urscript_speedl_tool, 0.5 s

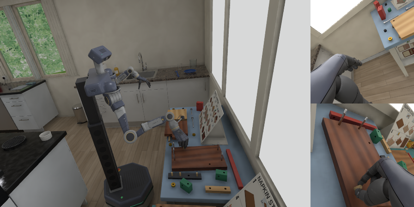R 96 834 977, 0 100 -2, 60 -1 -80, 0, tips 15 35 124, 16 55 126, 7 45 64, -10 42 57, -21 41 52. L -204 642 1763, 0 100 0, -99 0 -11, 96, tips 15 12 123, 21 -106 124, 4 -106 125, -13 -107 122, -28 -104 102. Base. Camera 887, -6 43 90, 99 13 0

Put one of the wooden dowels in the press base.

speedl(in_tool([0.000, 0.000, 0.010, 0.00, 0.00, 0.00]), a=5) # right
rq_move(254) # right
set_thumb([-0.002, -0.010, 0.003]) # right
set_index([-0.001, 0.010, 0.004]) # right
set_middle([0.000, 0.000, 0.000]) # right
set_ring([0.000, 0.000, 0.000]) # right
set_little([0.000, 0.000, 0.000]) # right
speedl(in_tool([0.000, 0.000, 0.000, 0.00, 0.00, 0.00]), a=5) # left
rq_move(0) # left
set_thumb([0.000, 0.000, 0.000]) # left
set_index([0.000, 0.000, 0.000]) # left
set_middle([0.000, 0.000, 0.000]) # left
set_ring([0.000, 0.000, 0.000]) # left
set_little([0.000, 0.000, 0.000]) # left
set_base([0.000, 0.000, 0.000])
